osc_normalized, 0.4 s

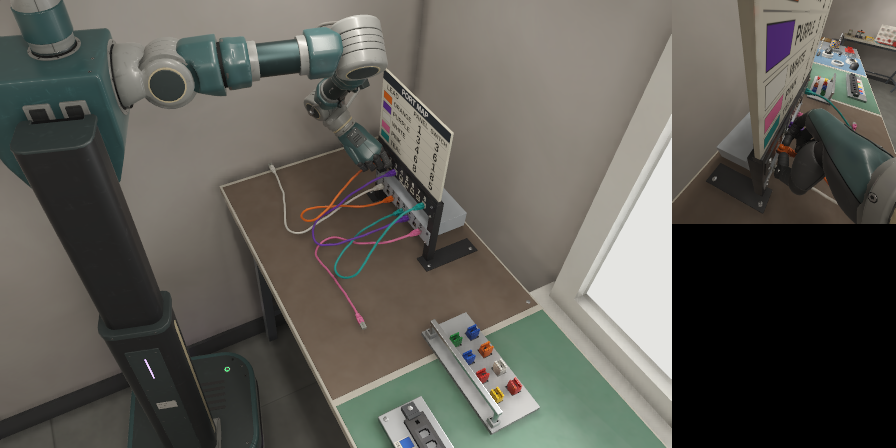R 211 -612 979, 12 -46 -88, -93 -35 5, 2, tips 16 34 107, 19 57 108, 7 45 63, -11 43 55, -22 42 51. Base. Camera -835 -305 1908, 67 -12 -73, -18 -98 0

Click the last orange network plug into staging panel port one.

[-0.008, 0.024, 0.002, 0.000, 0.000, 0.000, 1.00, -0.003, 0.000, -0.006, 0.000, 0.000, 0.000, 0.000, 0.000, 0.000, 0.000, 0.000, 0.000, 0.000, 0.000, 0.000, 0.000, 0.000, 0.000]
